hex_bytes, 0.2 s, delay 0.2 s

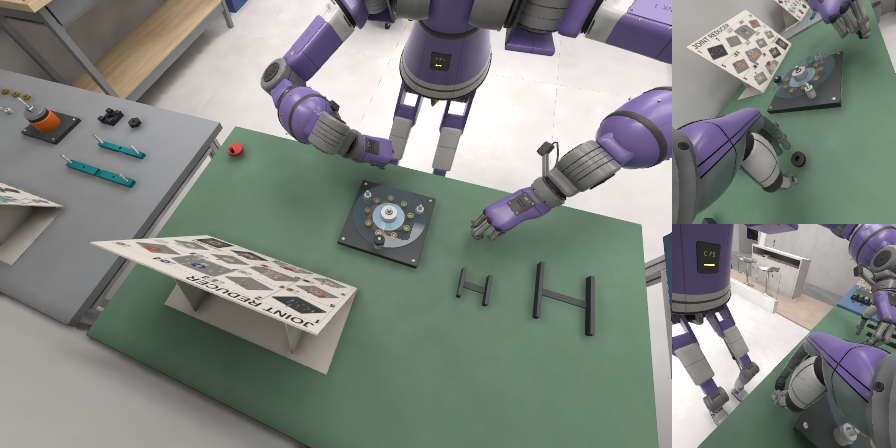R 58 641 544, 2 94 34, 100 0 -5, 9, tips 15 30 124, 16 64 125, 7 45 64, -10 42 56. L 306 652 329, 0 100 0, 95 0 32, 35, tips 15 -22 124, 24 -72 125, 6 -71 125, -10 -40 66. Base. Camera 696, -7 88 48, 100 8 0

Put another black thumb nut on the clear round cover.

7AF7217F080466A841FFF800800800800800800800800800800800800800800800800800800A27800800800800800800800800800800800800800800800
